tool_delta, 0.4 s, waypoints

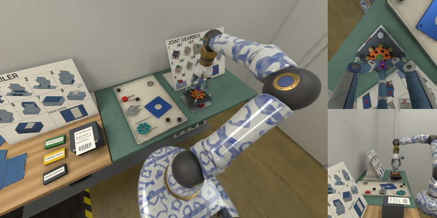R 189 495 524, -1 100 0, -67 -1 74, 19, tips 0 -17 146, 15 9 146, -15 9 146. Base. Camera 613, 0 80 60, 100 0 0

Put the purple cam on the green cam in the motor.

R500498504501499500485t500502499i497498499m502498499 B500500500
